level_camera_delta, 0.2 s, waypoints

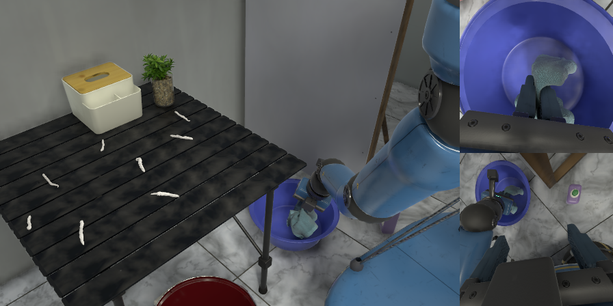R 417 635 807, -26 93 27, 96 21 20, 94. L 208 902 899, -23 91 34, 88 34 -33, 10. Camera 984, 0 61 79, 100 0 0

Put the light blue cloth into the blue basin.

R500510500500499500500 L500510500501500500496
